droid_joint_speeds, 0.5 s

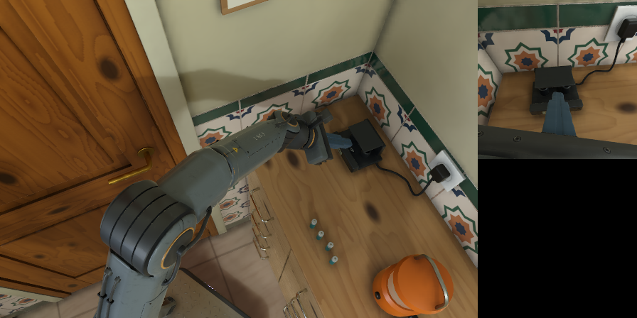R joints 1 29 101 -75 29 -71, 800 -135 76, 59 -47 -66, -69 -71 -12, 0. Torso joints 605. Camera 264 -203 991, 33 28 -90, 57 -82 -5

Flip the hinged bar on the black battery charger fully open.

[0.04, 0.13, -0.14, 0.00, -0.01, 0.01, 1.00, 0.000]
